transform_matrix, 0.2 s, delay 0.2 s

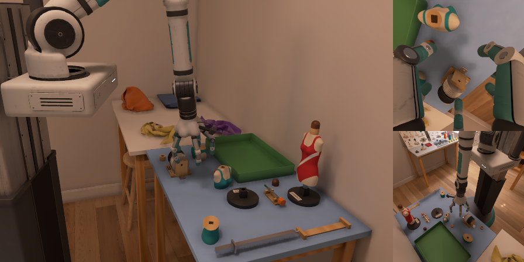R 413 224 123, 12 14 -98, -99 6 -11, 116, tips 0 -69 147, 61 -20 147, 38 51 147, -38 52 147, -61 -20 147. Base. Camera 370 -829 615, 5 93 -36, 100 -4 2
matrix: -0.046 -0.992 0.117 0.413 -0.989 0.062 0.137 0.224 -0.143 -0.109 -0.984 0.123; gripper: 0.116; thumb: 0.000 -0.069 0.147; index: 0.061 -0.020 0.147; middle: 0.038 0.051 0.147; ring: -0.038 0.052 0.147; little: -0.061 -0.020 0.147
base: 0.000 0.000 0.000

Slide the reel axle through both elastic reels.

matrix: -0.502 -0.855 0.129 0.442 -0.862 0.506 0.002 0.186 -0.067 -0.110 -0.992 0.125; gripper: 0.086; thumb: 0.000 -0.056 0.147; index: 0.044 -0.015 0.147; middle: 0.027 0.037 0.147; ring: -0.027 0.038 0.147; little: -0.044 -0.014 0.147
